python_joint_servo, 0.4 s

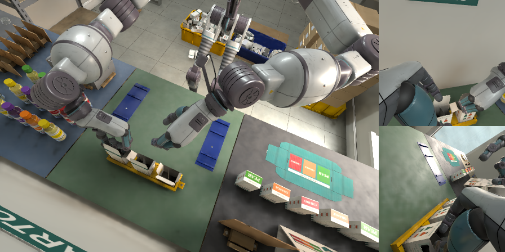R joints 92 19 -47 49 90 -80 -100, 946 -90 101, 35 16 -92, -35 94 3, 7, tips 21 39 152, 24 77 153, 8 54 93. L joints 108 42 -82 92 71 -46 68, 872 45 237, 0 -57 -82, -100 -1 0, 30, tips 22 -23 153, 22 -93 154, 9 -54 93. Torso joints 450. Base. Camera 1068 157 711, -46 -9 -88, -41 91 12
right.servo_j([1.608, 0.324, -0.813, 0.853, 1.566, -1.395, -1.745])
right.gripper.move(0.007)
right.move_thumb(0.021, 0.039, 0.152)
right.move_index(0.024, 0.077, 0.153)
right.move_middle(0.008, 0.054, 0.093)
left.servo_j([1.893, 0.728, -1.432, 1.613, 1.230, -0.801, 1.186])
left.gripper.move(0.030)
left.move_thumb(0.022, -0.023, 0.153)
left.move_index(0.022, -0.093, 0.154)
left.move_middle(0.009, -0.054, 0.093)
torso.move(0.450)
base.move(0.000, 0.000, 0.000)

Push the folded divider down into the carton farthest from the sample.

right.servo_j([1.616, 0.324, -0.810, 0.858, 1.563, -1.403, -1.734])
right.gripper.move(0.024)
right.move_thumb(0.021, 0.032, 0.154)
right.move_index(0.022, 0.085, 0.155)
left.servo_j([1.893, 0.728, -1.432, 1.611, 1.232, -0.801, 1.185])
left.move_index(0.021, -0.093, 0.154)
left.move_middle(0.009, -0.055, 0.093)
